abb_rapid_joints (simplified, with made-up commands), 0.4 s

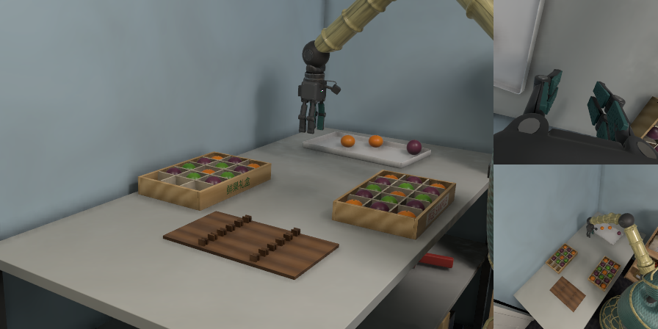R joints 136 18 -9 85 -9 -49 -10, 812 -482 898, 0 0 -100, 5 100 0, 58. Torso joints 542. Base. Camera 51 1333 1321, 46 -84 -28, -87 -49 3
MoveAbsJ [135.9,17.9,-8.9,84.9,-8.6,-48.8,-10.5], v10, fine, tool0;
g_MoveTo 58.4;
Set_torso [542.0];
Set_base [0.0,0.0,0.0];

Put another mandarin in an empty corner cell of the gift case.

MoveAbsJ [138.1,24.2,-13.7,84.8,-10.7,-49.1,-14.8], v300, fine, tool0;
